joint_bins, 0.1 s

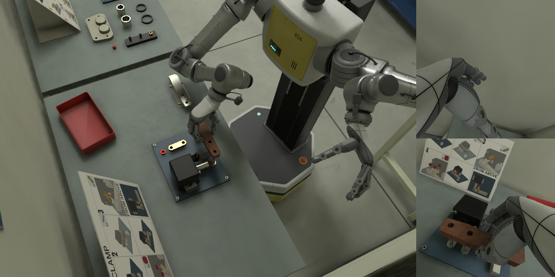R joints 50 16 -56 128 17 -115 98, 528 59 138, 7 30 -95, 98 -21 0, 30, tips 15 27 134, 25 73 136, 6 74 135, -12 74 131. L joints 91 122 -56 136 -112 91 -23, 448 479 441, 89 2 -45, 10 -98 15, 104, tips 9 10 133, 25 -112 135, 6 -113 135, -11 -113 131. Torso joints 717. Base. Camera 934 567 1282, -31 -38 -87, -80 60 3

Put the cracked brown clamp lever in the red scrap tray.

128 129 129 128 128 129 127 36 128 128 128 128 128 128 128 128 128 128 128 128 128 128 128 128 128 128 128 255 128 128 128 128 128 128 128 128 128 128 128 128 128 128 128 128
